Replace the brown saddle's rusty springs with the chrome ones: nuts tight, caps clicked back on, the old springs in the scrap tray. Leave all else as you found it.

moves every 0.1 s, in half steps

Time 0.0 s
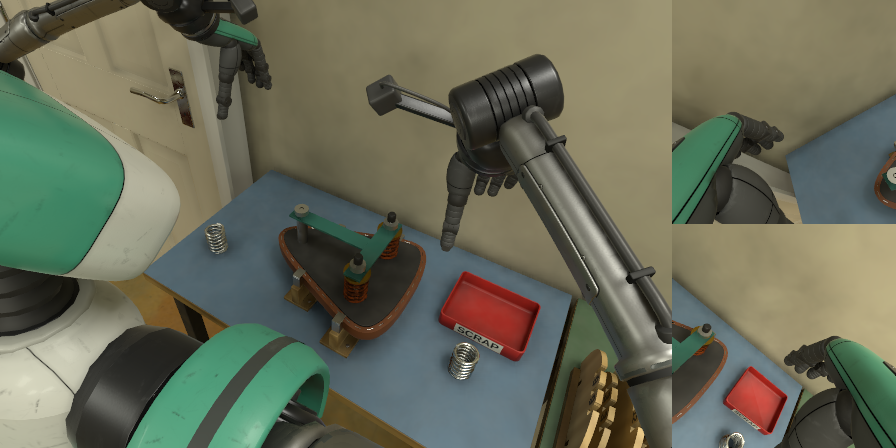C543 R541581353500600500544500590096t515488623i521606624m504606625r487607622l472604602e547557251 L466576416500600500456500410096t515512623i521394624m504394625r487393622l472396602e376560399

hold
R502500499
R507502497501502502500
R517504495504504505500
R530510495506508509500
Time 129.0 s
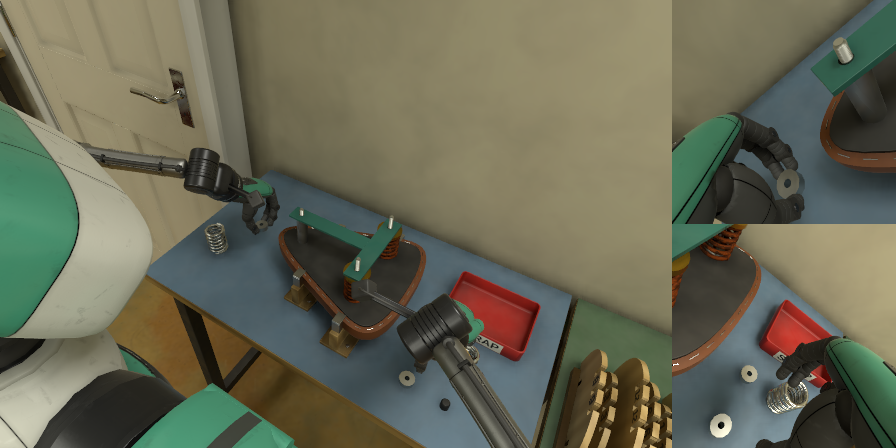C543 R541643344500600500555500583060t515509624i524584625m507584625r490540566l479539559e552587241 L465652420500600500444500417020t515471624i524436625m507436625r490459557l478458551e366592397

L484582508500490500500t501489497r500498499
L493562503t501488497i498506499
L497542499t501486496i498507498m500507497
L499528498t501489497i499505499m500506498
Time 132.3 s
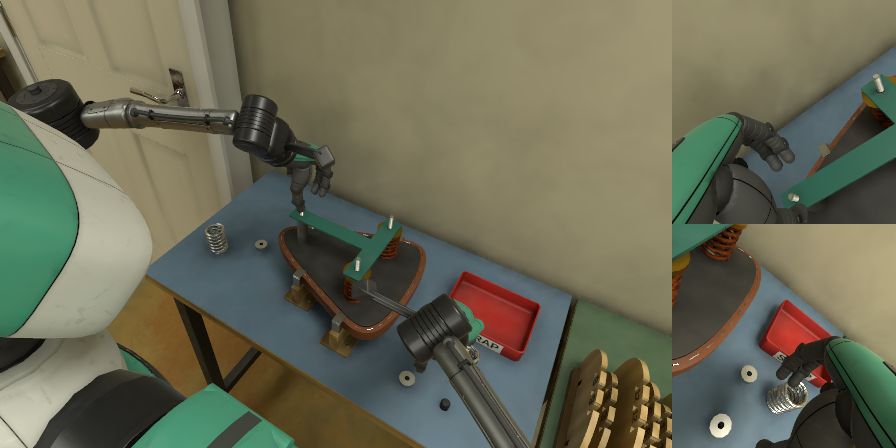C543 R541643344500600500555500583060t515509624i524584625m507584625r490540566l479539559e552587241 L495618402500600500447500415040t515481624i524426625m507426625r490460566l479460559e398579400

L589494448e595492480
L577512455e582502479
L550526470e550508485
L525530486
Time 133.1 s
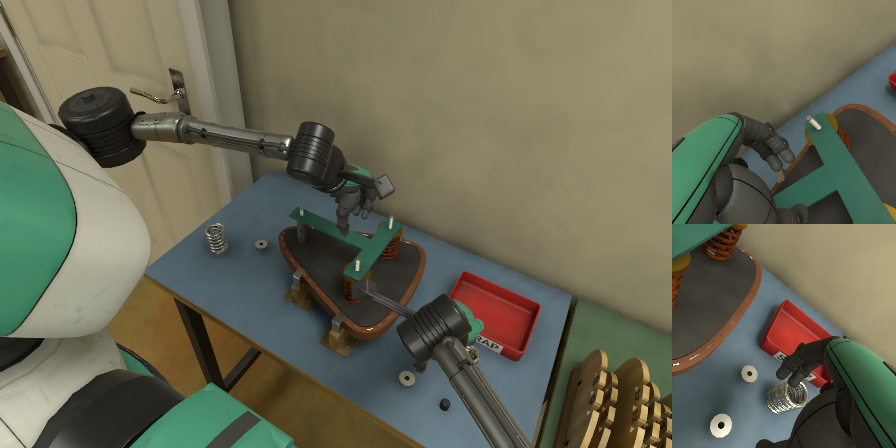C543 R541643344500600500555500583060t515509624i524584625m507584625r490540566l479539559e552586241 L512622392500600500447500415040t515481624i524426625m507426625r490460566l479460559e416580396

hold
L498510501
L498522501
L500536500
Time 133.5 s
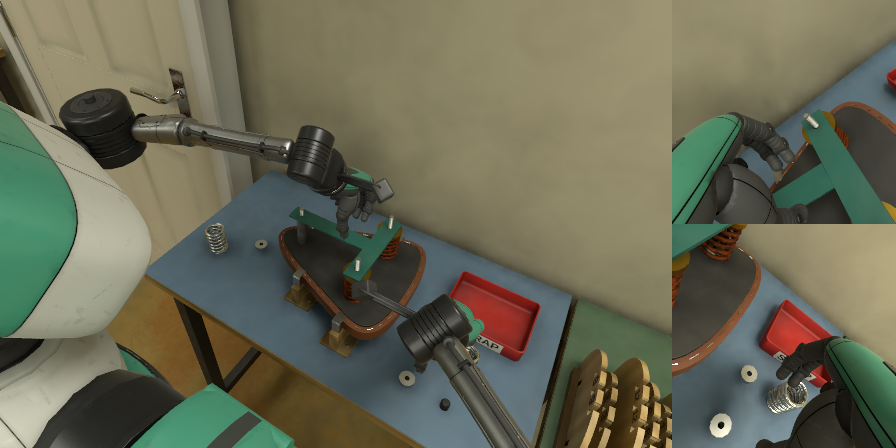C543 R541643344500600500555500583060t515509624i524584625m507584625r490540566l479539559e552586241 L512624392500600500447500415040t515481624i524426625m507426625r490460566l479460559e416581396

L500540500
L500536500
L500526500
L500514500
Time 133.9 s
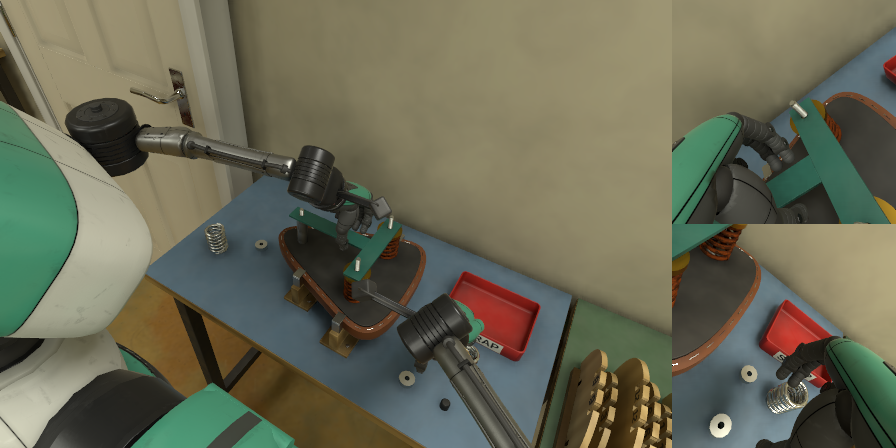C543 R541643344500600500555500583060t515509624i524584625m507584625r490540566l479539559e552586241 L512632392500600500447500415040t515481624i524426625m507426625r490460566l479460559e416584396

hold
hold
hold
Lt500494500i500505500m500506500
Lt500489500i500511500m500512500
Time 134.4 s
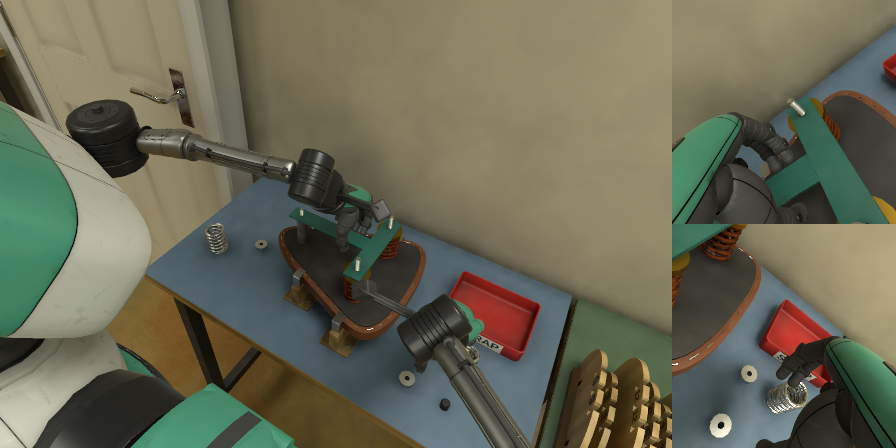C543 R541643344500600500555500583060t515509624i524584625m507584625r490540566l479539559e552586241 L512632392500600500447500415035t515478624i524428625m507428626r490460566l479460559e416585396

Lt500496500i500502500m500502500
Lt501489498i499505499m499505498r500499498l500500499
Lt502480493i498508497m499508495r500500497l500500497
Lt503474491i498512497m499512495l501500497
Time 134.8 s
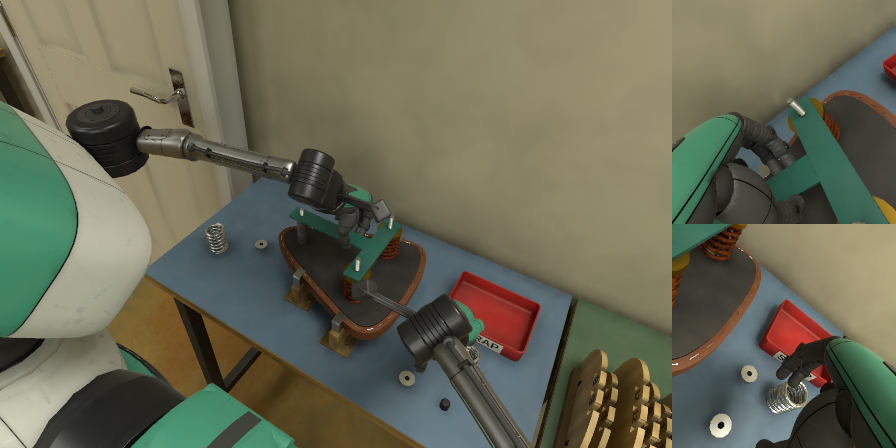C543 R541643344500600500555500583060t515509624i524584625m507584625r490540566l479539559e552586241 L512633392500600500447500415026t515472624i524432625m506432625r490460564l478460558e416585396

Lt502477492i499512497r500500497
Lt502476491i499514496m500514495r500500497l501499498
Ll500500498
Lr500500497l500500498
L500494500l500500498
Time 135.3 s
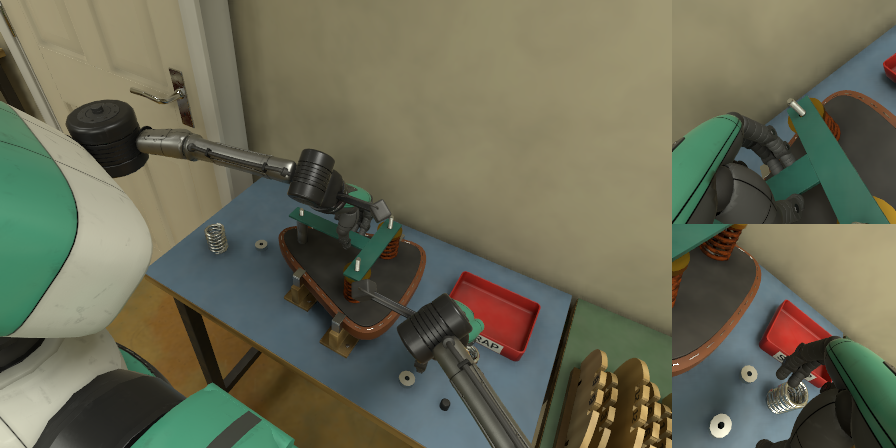C543 R541643344500600500555500583060t515509624i524584625m507584625r490540566l479539559e552586241 L512633392500600500447500415024t515472624i524432625m507432625r490460560l479460554e416585396

L499486498
L499482498t502475491r500499498l500499498
hold
hold
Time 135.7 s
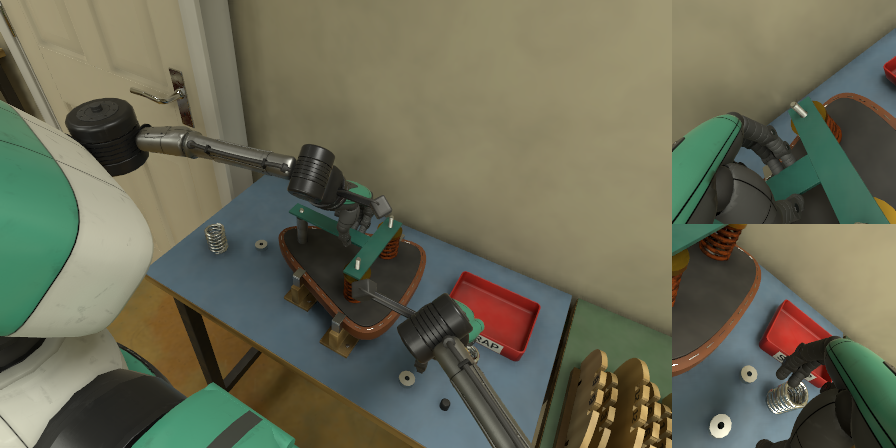C543 R541643344500600500555500583060t515509624i524584625m507584625r490540566l479539559e552586241 L512631392500600500447500415024t515472624i524433625m507432625r490459558l479459552e416584396

L500494500r499499498l500499499
hold
L500492500
L500490500r500498499
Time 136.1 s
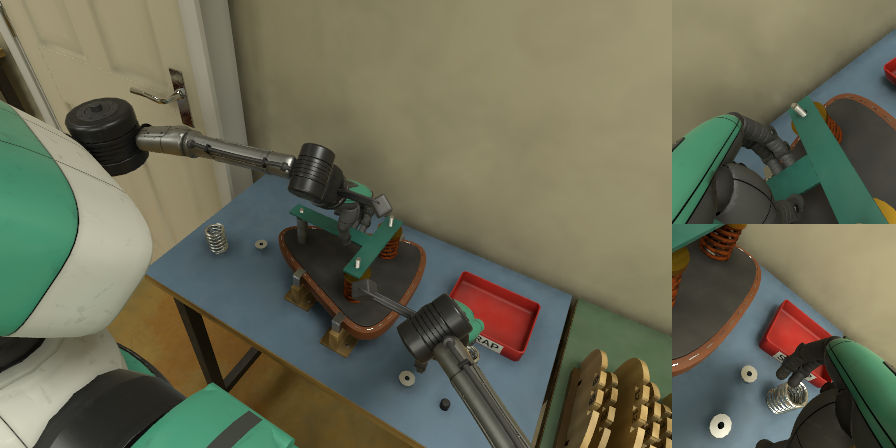C543 R541643344500600500555500583060t515509624i524584625m507584625r490540566l479539559e552586241 L512630392500600500447500415024t515472624i524433625m507432625r490459556l478458551e416584396

L500484500
L500478500e500484500
L499464498e502480499
L497450499e499476498
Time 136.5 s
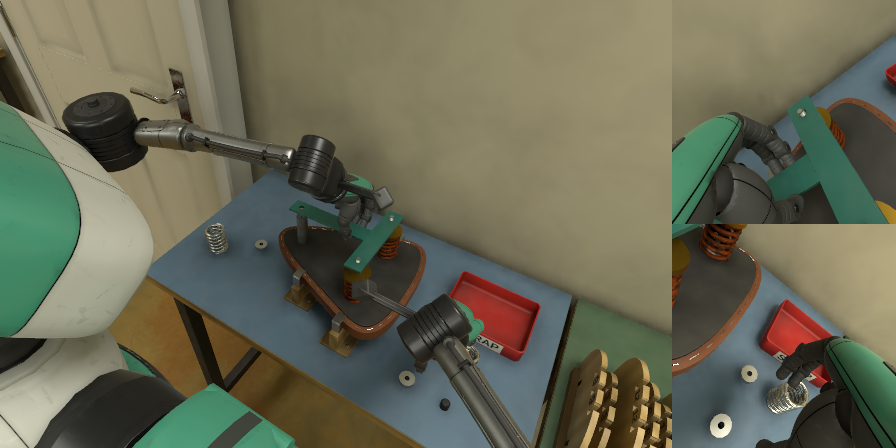C543 R541643344500600500555500583060t515509624i524584625m507584625r490540566l479539559e552587241 L512626392500600500447500415024t515472624i524433625m507432625r490457556l478458551e416582396

L492442507e491472499
L482444520
L467448537
L454448552
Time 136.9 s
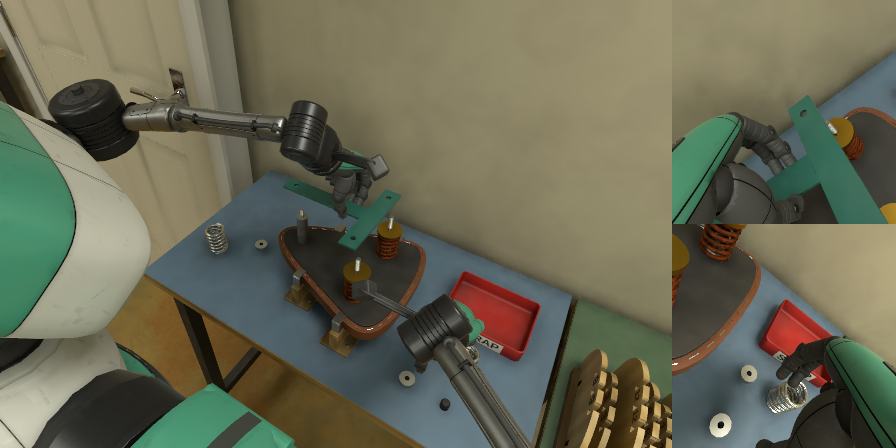C543 R541643344500600500555500583060t515509624i524584625m507584625r490540566l479539559e552586241 L509615396500600500447500415024t515472624i524433625m507432625r490457556l478458551e412577397

L444450565
L438450572
L434450573
L433452576e434490507
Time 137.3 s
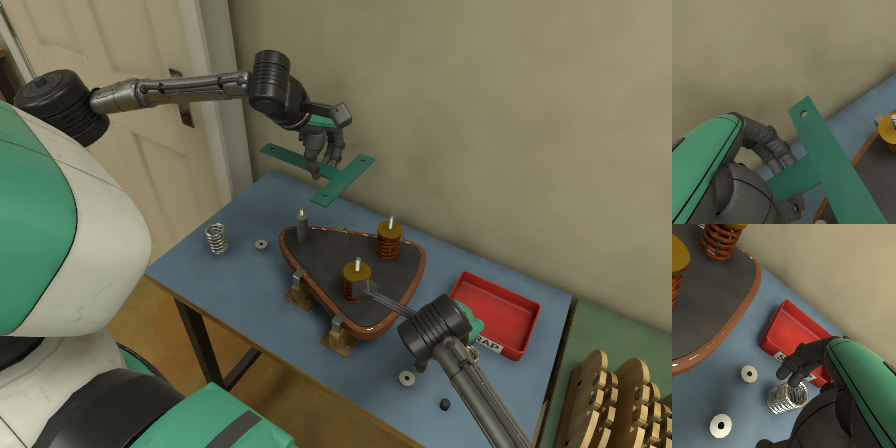C543 R541643344500600500555500583060t515509624i524584625m507584625r490540566l479539559e552586241 L496605411500600500447500415024t515472624i524433625m507432625r490457556l478458551e399575400

L433456576e437490503
L432460578e442494501
L432460578e445492498
L432464578
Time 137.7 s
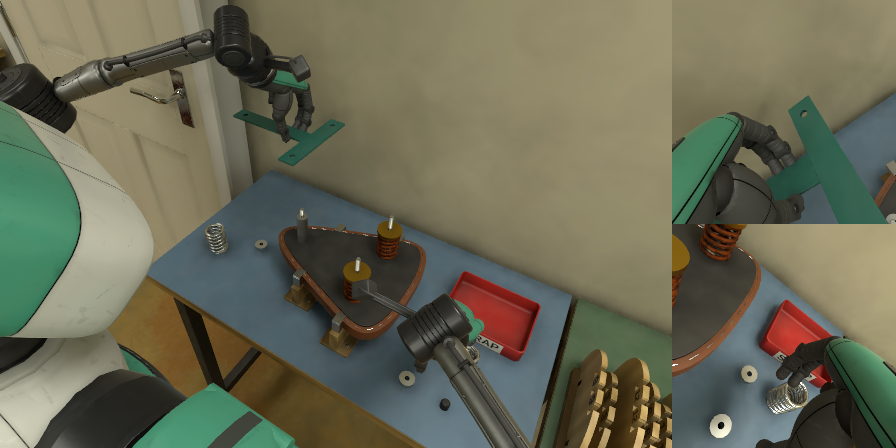C543 R541643344500600500555500583060t515509624i524584625m507584625r490540566l479539559e552587241 L482597428500600500447500415024t515472624i524433625m507432625r490457556l478458551e387574400

L434466578
L434474573
L442480566
L453486555
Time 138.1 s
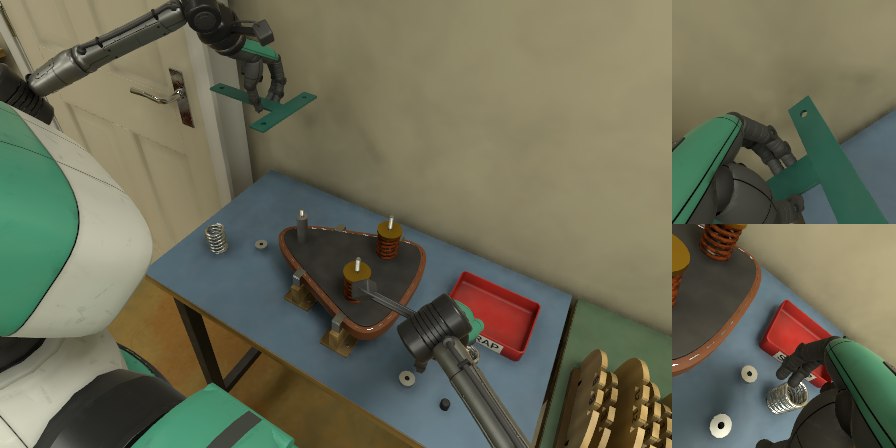C543 R541643344500600500555500583060t515509624i524584625m507584625r490540566l479539559e552587241 L470592442500600500447500415024t515472624i524433625m507432625r490457556l478458551e379574399

L466496539
L477506524
L487508511
hold
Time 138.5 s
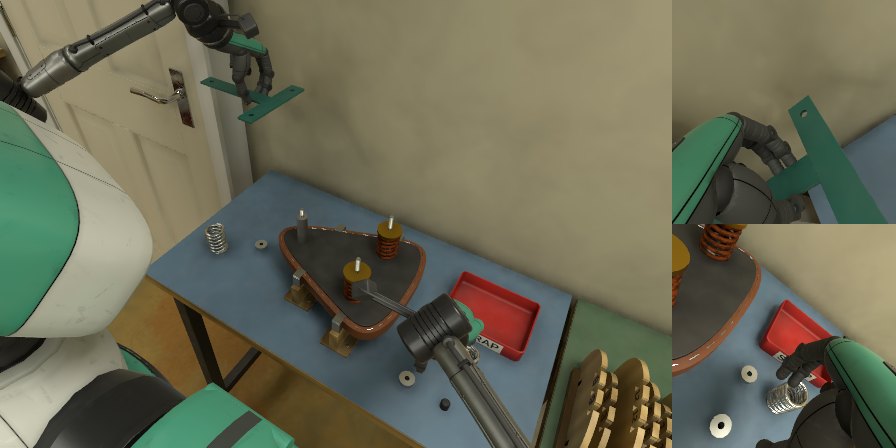C543 R541643344500600500555500583060t515509624i524584625m507584625r490540566l479539559e552587241 L463593450500600500447500415024t515472624i524433625m507432625r490457556l478458551e376575399

hold
hold
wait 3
L501494497
hold
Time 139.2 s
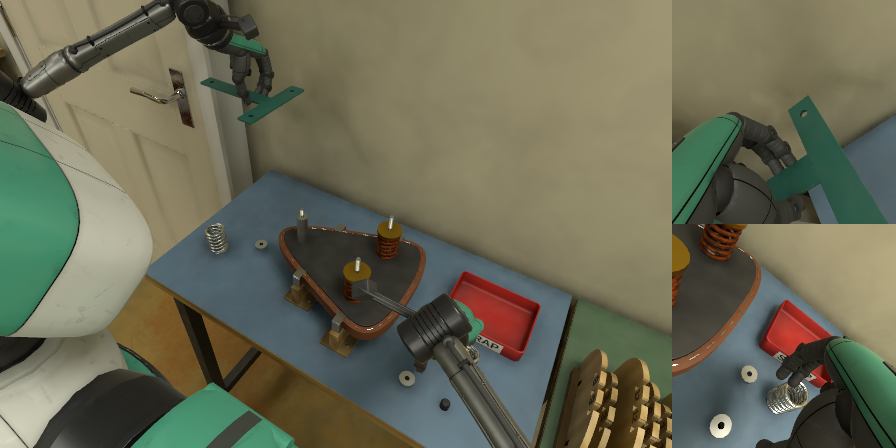C543 R541643344500600500555500583060t515509624i524584625m507584625r490540566l479539559e552587241 L463593450500600500447500415024t515472624i524433625m507432625r490457556l478458551e376575399

L499496498
hold
R500496500
R498486507
R494472517500498500500
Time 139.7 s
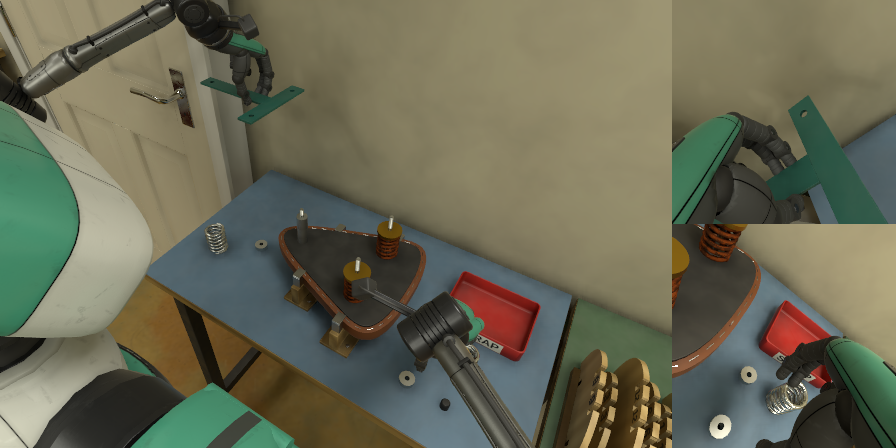C543 R541642345500600500555500583060t515509624i524584625m507584625r490540566l479539559e552586242 L463593450500600500447500415024t515472624i524433625m507432625r490457556l478458551e376575399

R490456540500494500500
R484446564500492500500e523464570
R481444583500492500500e521452593
R478446592500492500500
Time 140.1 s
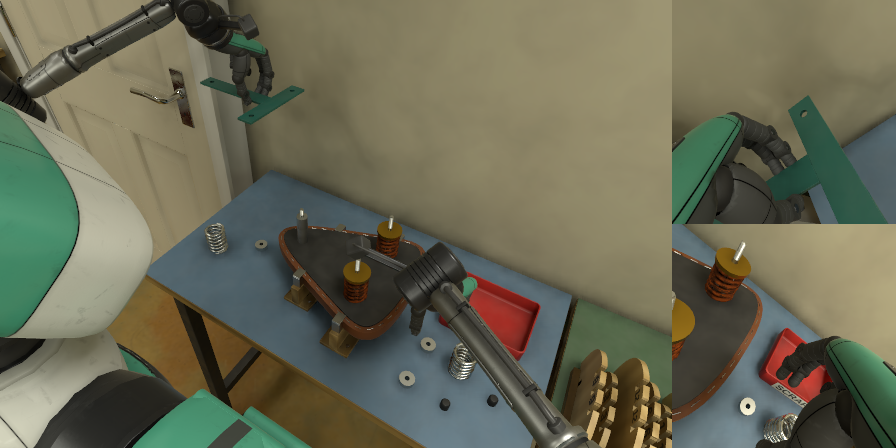C543 R538632356500600500551500586060t515509624i524584625m507584625r490540566l479539559e556580255 L463593450500600500447500415024t515472624i524433625m507432625r490457556l478458551e376575399

R477450595501490502500
R475452596503490501500
R476456598502492499500 Lm499513496
R476462598502492499500
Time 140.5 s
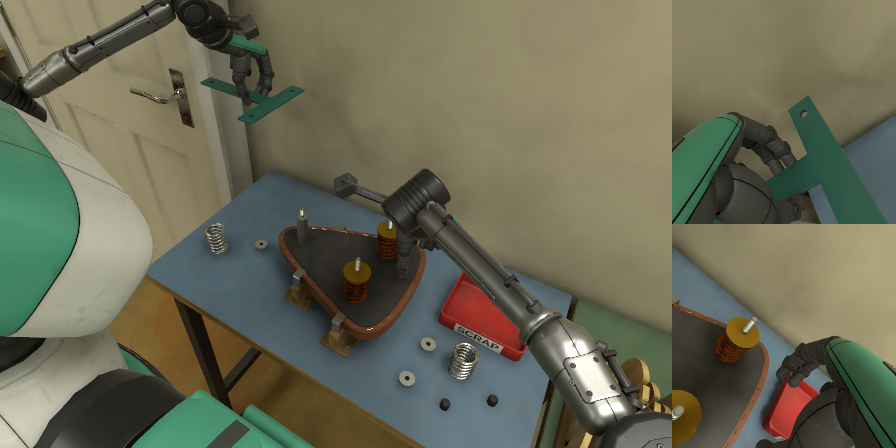C543 R534623374500600499546501589060t515509624i524584625m507584625r490540566l479539559e556572276 L463593450500600500447500415024t515472624i524433625m507432625r490457556l478458551e376575399

R476468598503492501500e477470590
R479476594503492501500e473476586
R483490578502492499500 Le497496499
R487508555
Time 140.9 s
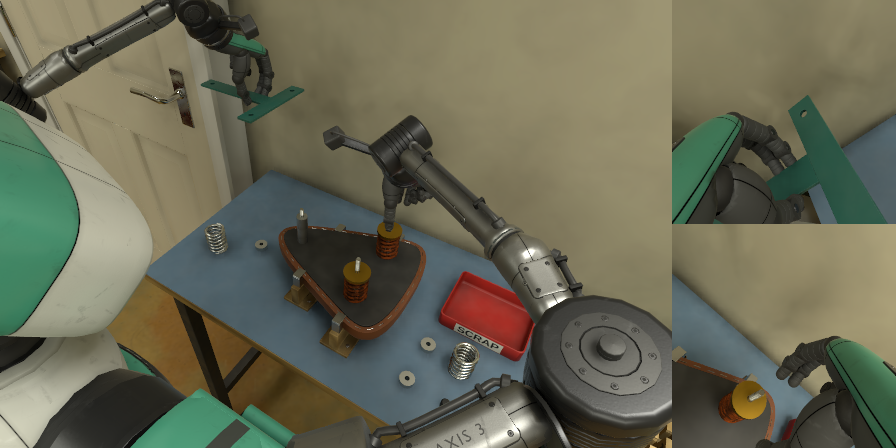C543 R530617395500600499541501591060t515509624i524584625m507584625r490540566l479539559e551568294 L463593450500600500447500415024t515472624i524433625m507432626r490457556l478458551e376575399

R494534528502498499500
R499556509
R504574499
R501576497e503522503
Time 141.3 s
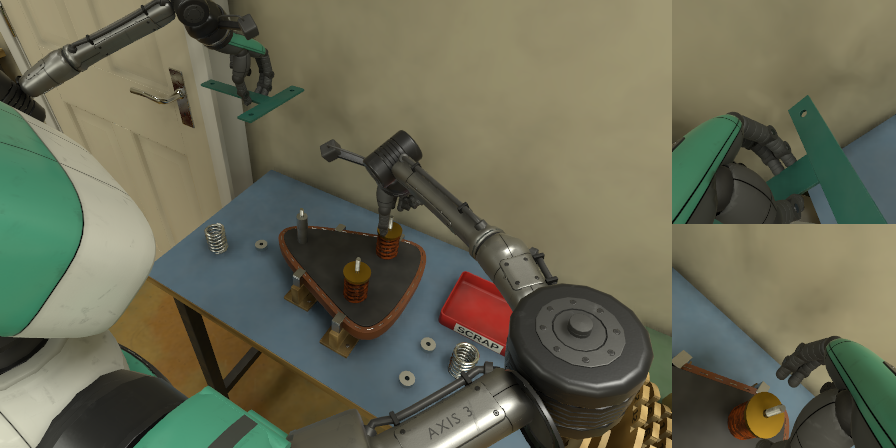C543 R529628400500600500539500592060t515509624i524584625m507584625r490540566l479539559e550572298 L463593450500600500447500415024t515472624i524433625m507432626r490457556l478458551e376575399

R501562497e501518504
R499540498
R499522498
hold
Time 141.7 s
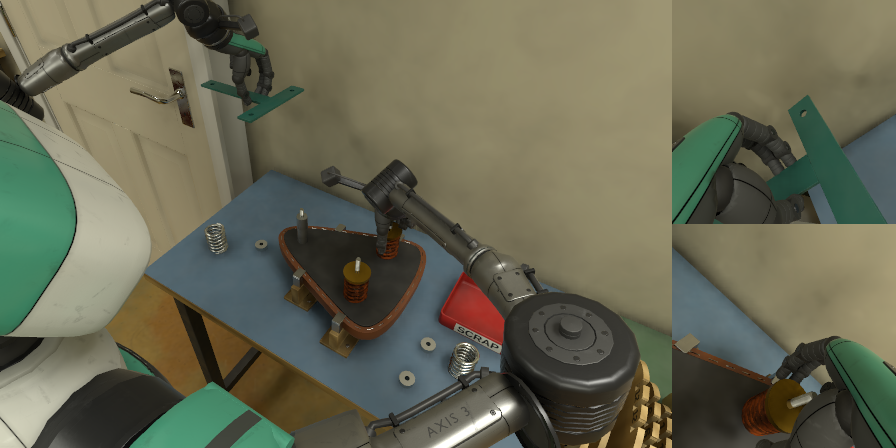C543 R529638400500600500539500592060t515509624i524584625m507584625r490540566l479539559e551575299 L463593450500600500447500415024t515472624i524433625m507432626r490457556l478458551e376574399

hold
hold
hold
hold
R501498497
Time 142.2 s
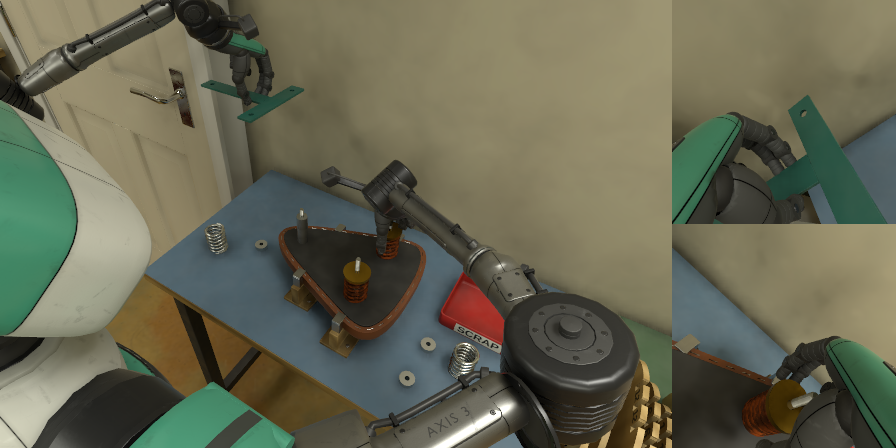C543 R529638400500600500539500592060t515509624i524584625m507584625r490540566l479539559e551575299 L463593450500600500447500415024t515472624i524433625m507432626r490457556l478458551e376574399

R501496497
hold
hold
hold
Rt500506500i500495500m500495500
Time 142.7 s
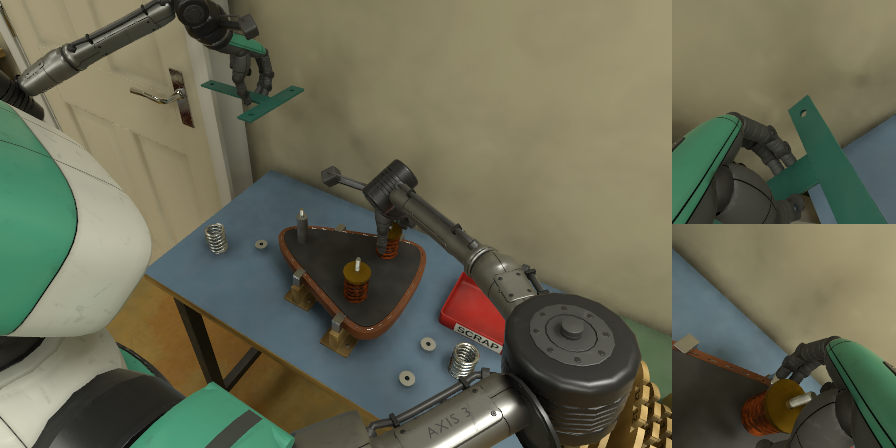C543 R529637400500600500539500592060t515509624i524584625m507584625r490540566l479539559e551575299 L463593450500600500447500415024t515472624i524433625m507432626r490457556l478458551e376574399

hold
Ri500495500
Rt500504500i500495500m500495500 Lt503476492m499514494
Rt500504500i500495500m500495500
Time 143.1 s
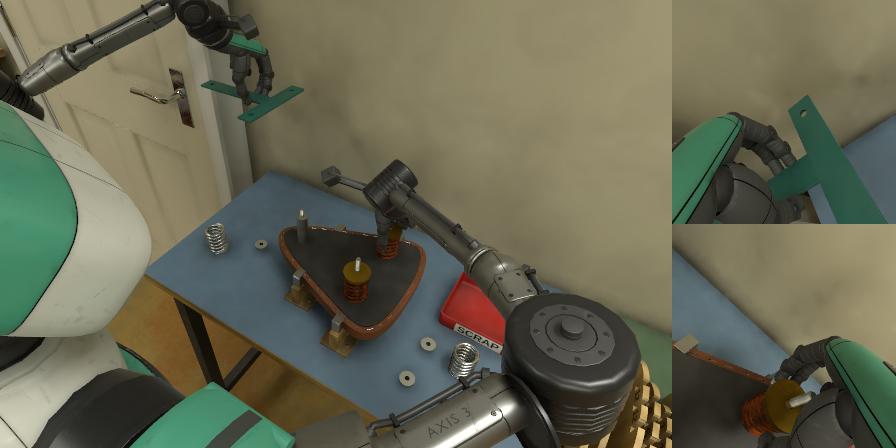C543 R529637400500600500539500592047t515515624i524577625m507578625r490540566l479539559e551575299 L463593450500600500447500415024t515472624i524433625m507432625r490457556l478458551e376574399

Ri500495500
Rt500504500i500495500m500495500
Rt500504500i500495500m500496500
Rt500504500i499500500m500496500
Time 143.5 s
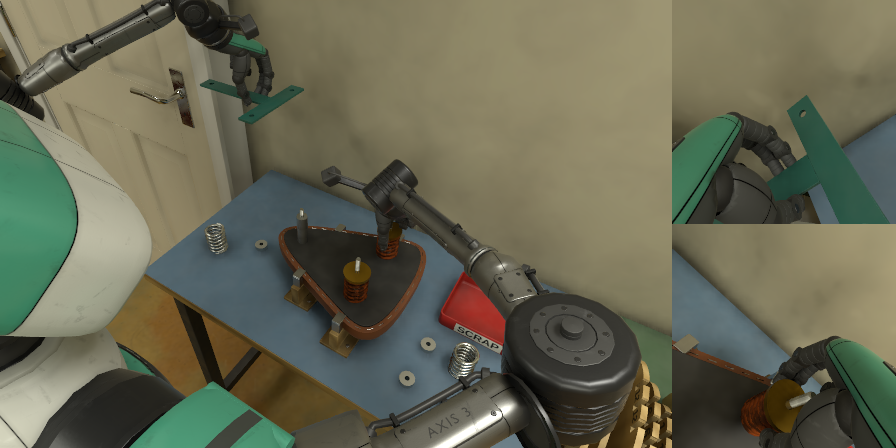C543 R529637400500600500539500592039t515519624i524573626m507573625r490540566l479539559e551575299 L463593450500600500447500415024t515472624i524433625m506433625r490457556l478458551e376574399

Ri499498500m500499500
Rt501515497i499493498m499494498r500501498l500500498
Rt502525494i499487497m499489496r500500497
R499492498t502519496i499490498m499491497l501500497
R499476498t502520496i499489498m500490498r500500497
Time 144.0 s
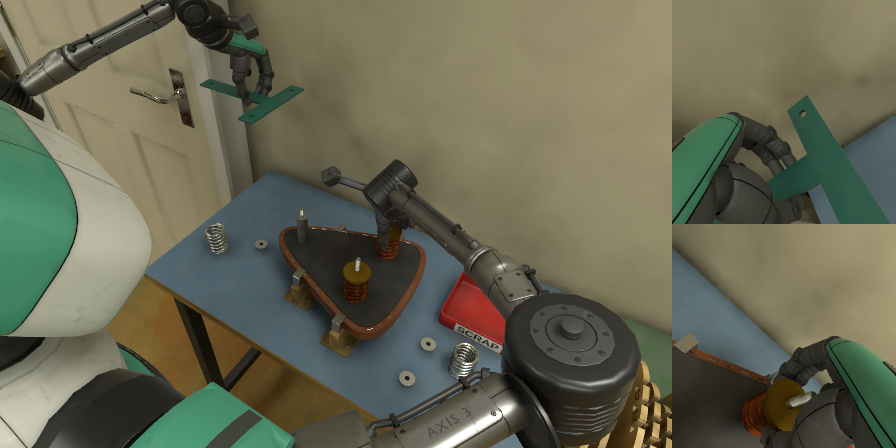C543 R529637400500600500539500592036t515521624i524572625m506572625r490540564l479539557e551575299 L463593450500600500447500415024t515472624i524433625m506433625r490457556l478458551e376574399

R499450498t502521495i499488498m500490497r500500497l501501497
R499424498t502524494i499486497m500489497
R497404499t502527492i498485496m500487495r500500497l500500498e494462496
R497396499t502528491r500500497l500500498e491460495
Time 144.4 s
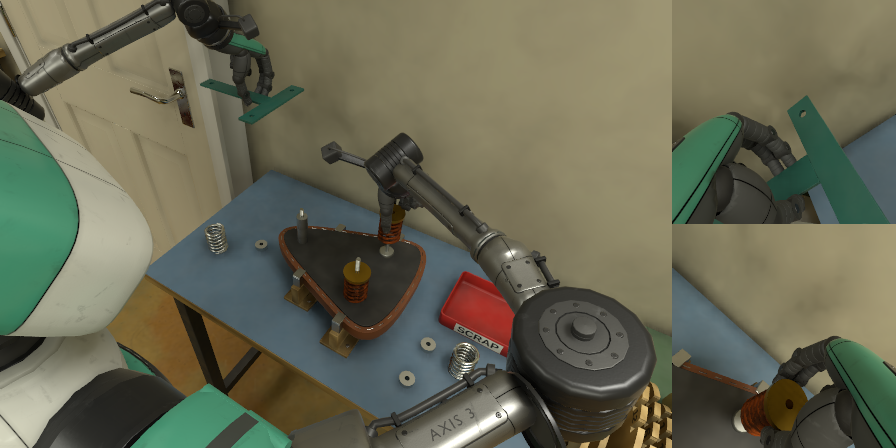C543 R529626400500600500539500592036t515521624i524572625m506572625r491540561l479540555e550570297 L464593450500600500447500415024t515472624i524433625m506433625r490457556l478458551e376574399

R499406498l500500498e492468497
R503426497r499501498l500501498e493474498
R517454489498502501500e499482487
R536480477500504500500
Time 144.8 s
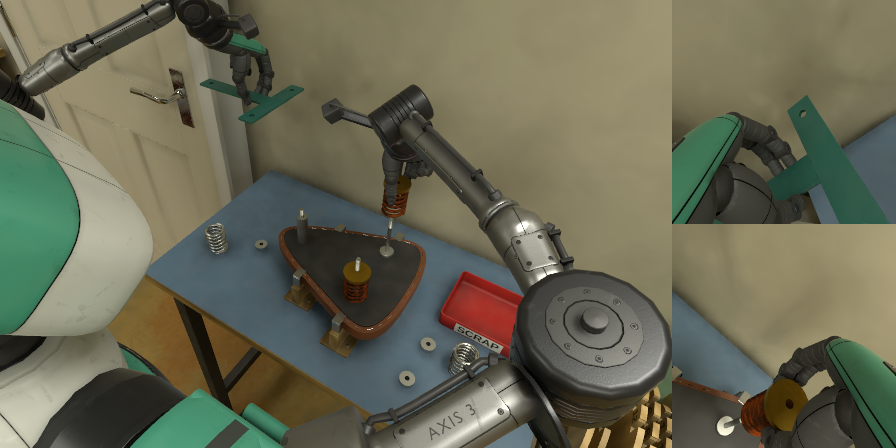C543 R530608399500600500540500592036t515521624i524572625m506572625r490540558l479540552e549565296 L463593450500600500447500415024t515472624i524433625m506433625r490457556l478458551e376574399

R560506466500508500500t503528492r500501499l500501499
R578524457500510500500
R586536451500512500500
R586540451500514500500r500501499l500501499e519524443
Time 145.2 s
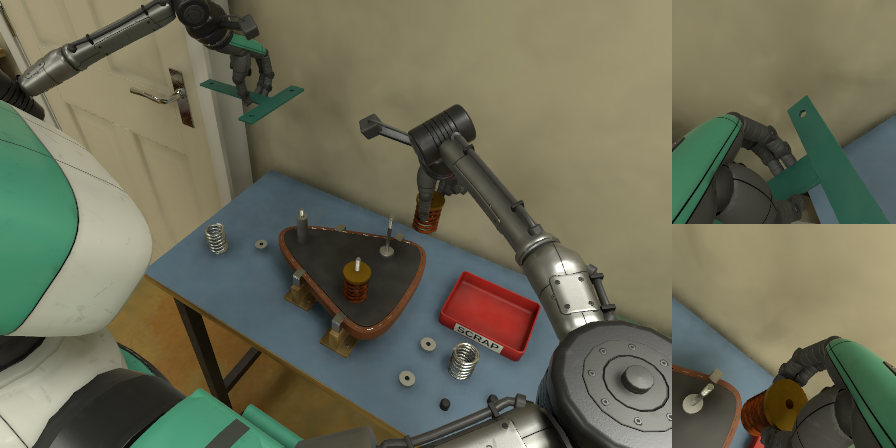C543 R545613391500600500546500589036t515521624i524572625m506572625r490541557l478541551e554569286 L464593450500600500447500415024t515472624i524433625m506433625r490457556l478458551e376574399

R584544452500514500500e514522449
R582546453499512498500e513522450
R581550453499512498500e509526458
R581554453500512500500e507524458
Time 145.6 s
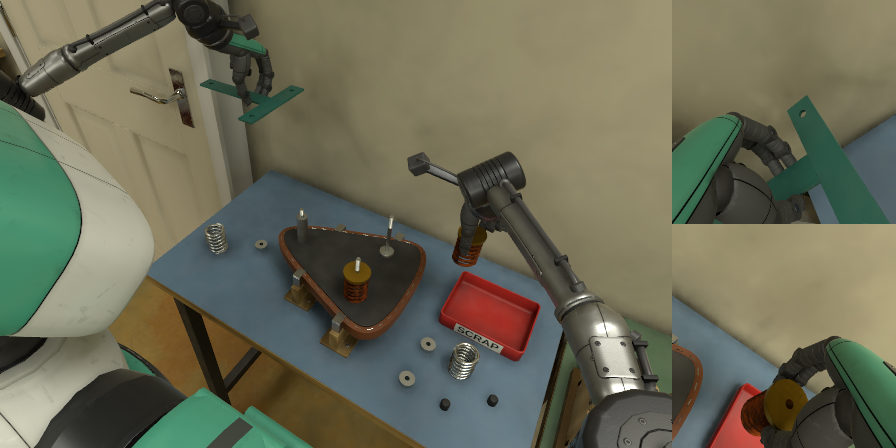C543 R560622383500600500553500585036t515521624i524572625m506572625r490542556l478542551e556574276 L463593450500600500447500415024t515472624i524433625m506433625r490457556l478458551e376575399

R579558454500512500500
R575560456499512498500
R568564460499514498500
R560566466500512500500 Lt501475491m499512495
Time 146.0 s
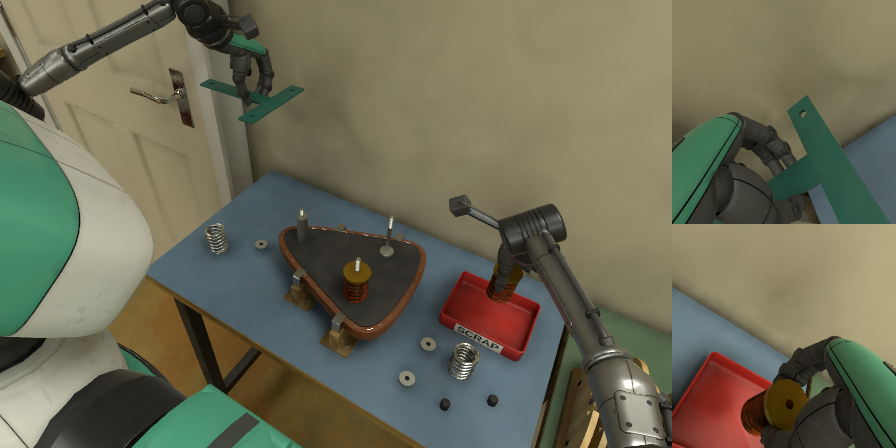C543 R578637373500600499561500579036t515521624i524572625m506572625r490542556l478542551e557579269 L464593450500600500447500415024t515472624i524433625m506433625r490457556l478458551e376575399

R545560474500510500500
R526546483
R510528492501504497500
hold
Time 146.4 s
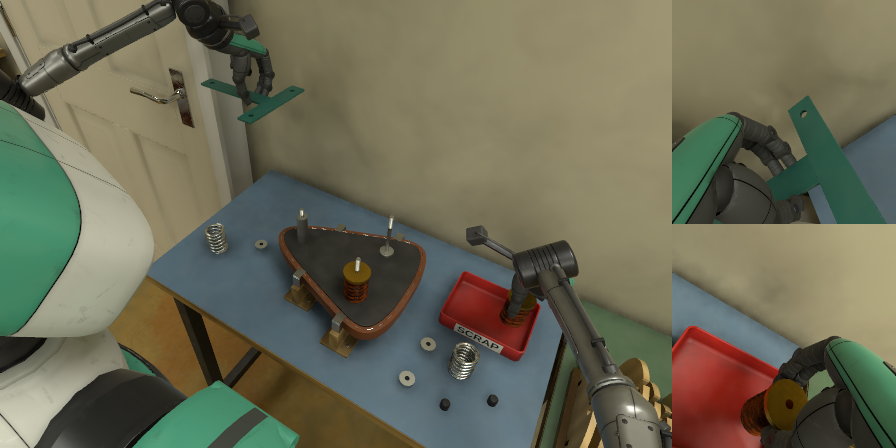C543 R585647370500600500565500576036t515521624i524572625m506572625r490542556l478542551e558583268 L464593450500600500447500415024t514472624i524433625m506433625r490457556l478458551e376575399

R497498499500502500500
hold
hold
R499512503
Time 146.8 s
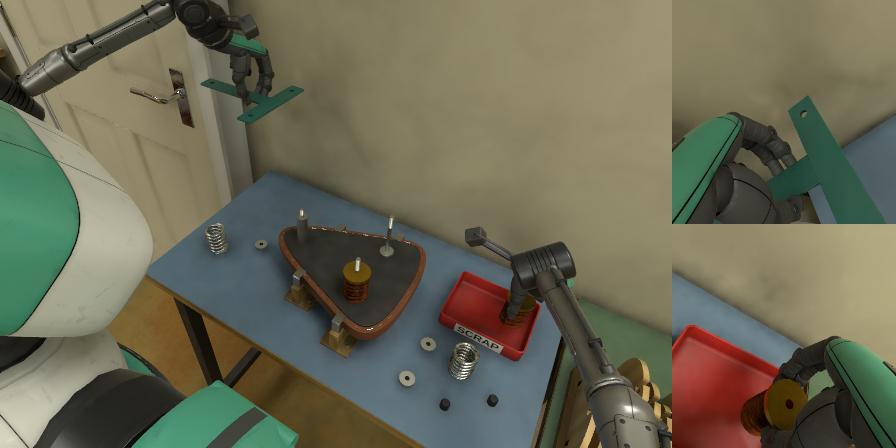C543 R585648370500600500566500575036t515521624i524572625m506572625r490542556l478542551e558583268 L463593450500600500447500415024t514472624i524433625m506433625r490457556l478458551e376575399

R500526504
R499536503e501504513 L499496498
R498534501e501504513
R500526500e500504504
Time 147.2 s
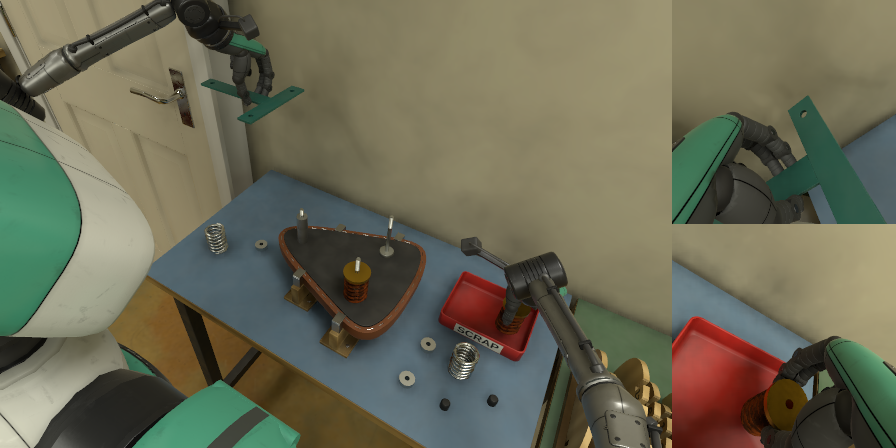C543 R585654370500600499566501575036t515521624i524572625m506572625r490542556l478542551e558584270 L464593450500600500447500415024t514472624i524433625m506433625r490457556l478458551e376575399

R499518498
R499508498
hold
hold
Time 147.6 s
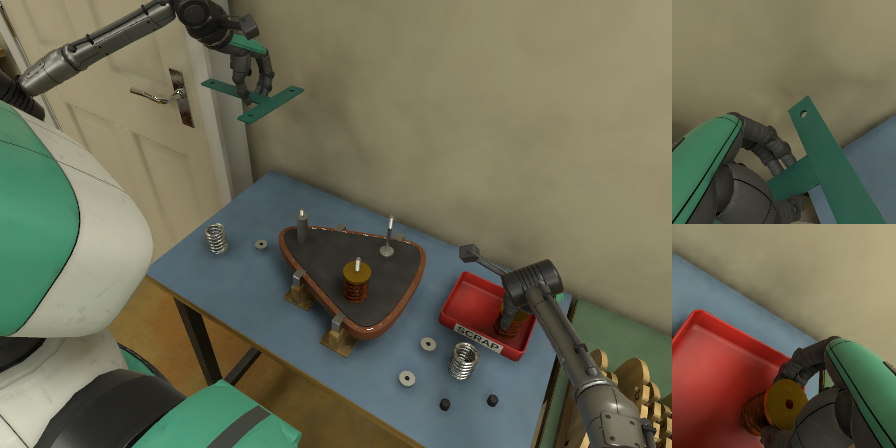C543 R585657370500600500566500575036t515521624i524572625m506572625r490542556l478542551e558585271 L464593450500600500447500415024t514472624i524433625m506433625r490457556l478458551e376574399

hold
R497498499t501514497i499492498m500493498
R499496498t499500500i500499500m500499500
Rt500499500i500501500m500501500
R499492498t500499500i500502500m500502500
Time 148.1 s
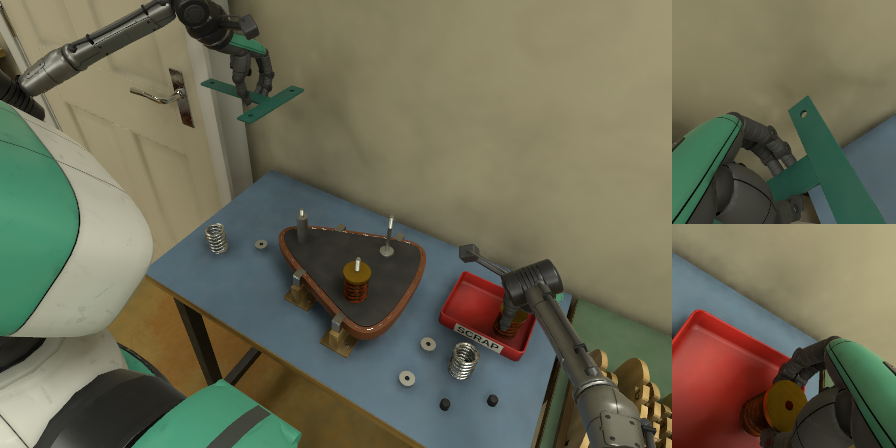C543 R585657370500600500566500575039t514518624i524572625m506572625r490542556l478542551e558585271 L464593450500600500447500415024t514472624i524433625m506433625r490457556l478458551e376574399

R499478498t500499500i500503500m500503500
R497462499t500499500i500503500m500503500
R497444499t501492500i500508500m500508500r500499504l500498503 Lt503475492
R493434494t501489500i500510500m500511500
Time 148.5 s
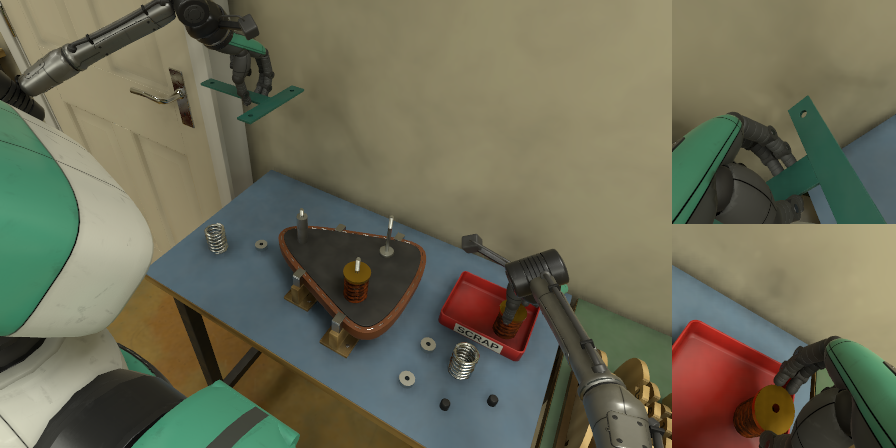C543 R585652370500600500566500575044t514517624i524575625m506576625r490542556l478542551e558583269 L464593450500600500447500415024t514472624i524433625m506433625r490457556l478458551e376574399

R477444481t501492500i500508500m500508500r500497505l501498506
R460466464500498500500t500497500r500499505l500500504
R438488445r500500504l500500502
R422504432500498500500t500501500r500501503l500500502
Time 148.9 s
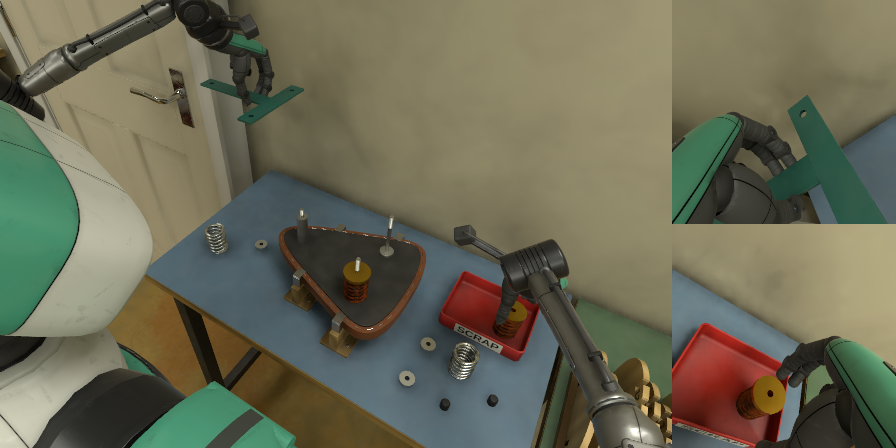C543 R577642364501600500565500576061t515508624i524584625m506585625r490540563l478540557e557583260 L464593450500600500447500415024t515472624i524433625m506433625r490457556l478458551e376575399

R419518431r500500502
R426528437498498501500r500500502
R445532453l500500501
R465528471l500500501
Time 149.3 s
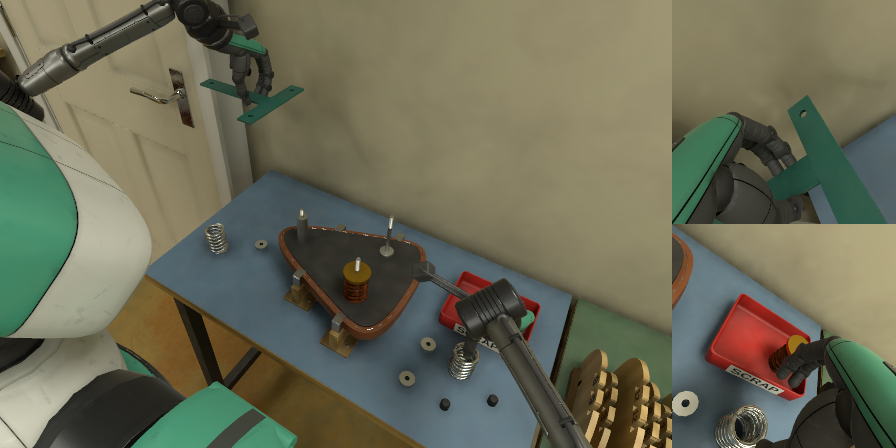C543 R562647351501600500564499577060t515509624i524584625m506585625r490540566l478540558e554586248 L463593450500600500447500415024t515472624i524433625m506433625r490457556l478458551e376575399

R484518487
hold
hold
Rl501499501
R499500498
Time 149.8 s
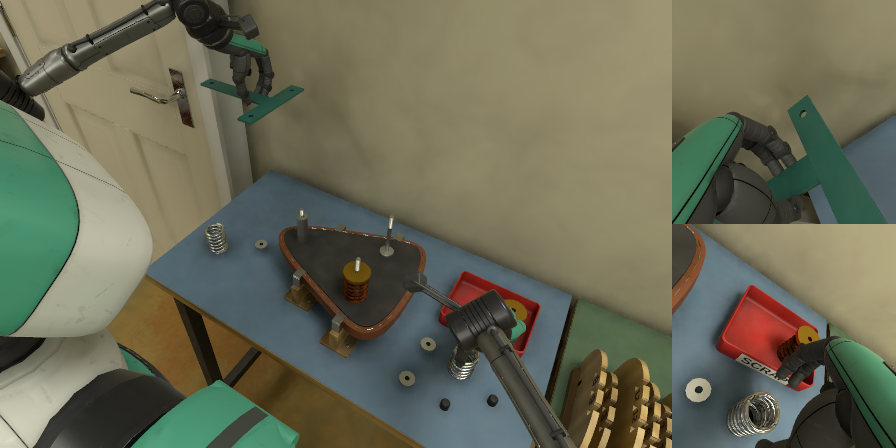C543 R560649350500600500564500577060t515509624i524584625m506585625r490540566l478540559e554586247 L464593450500600500447500415024t515472624i524433625m506433625r490457556l478458551e376574399

R498510501
R496522501
R496532501
R498538501e504498511
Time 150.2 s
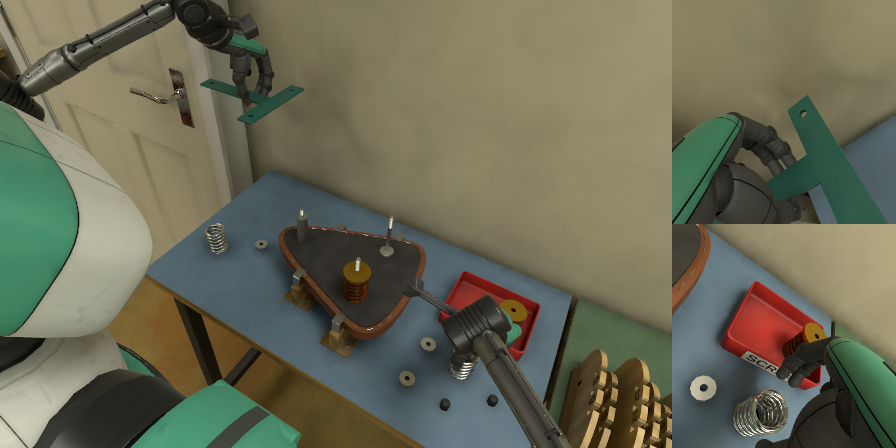C543 R559653350500600500564500577060t515509624i524584625m506585625r490540566l479539560e554587248 L463593450500600500447500415024t515472624i524433625m506433625r490457556l478458551e376574399

R500534500
R500522500
R499514498
hold
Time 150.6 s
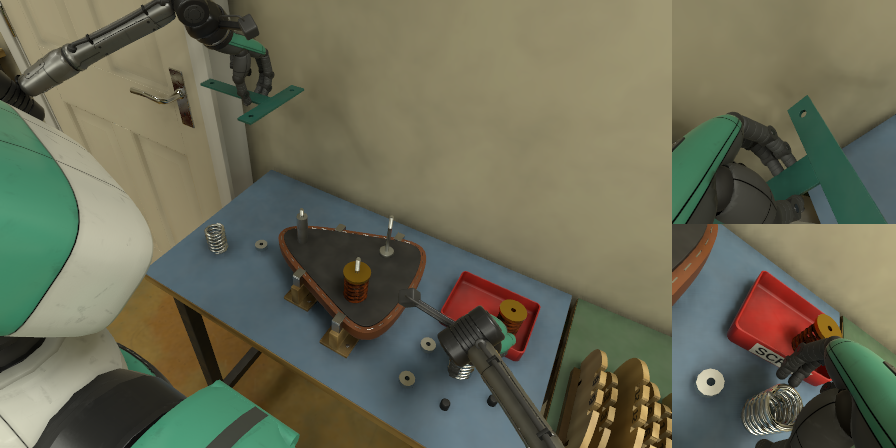C543 R559659350500600500564500577060t515509624i524584625m506585625r490540566l479539560e555587249 L464593450500600500447500415024t515472624i524433625m506433625r490457556l478458551e376574399

hold
hold
Rt500505500i500495500m500495500
hold
Rt500505500i500495500m500495500
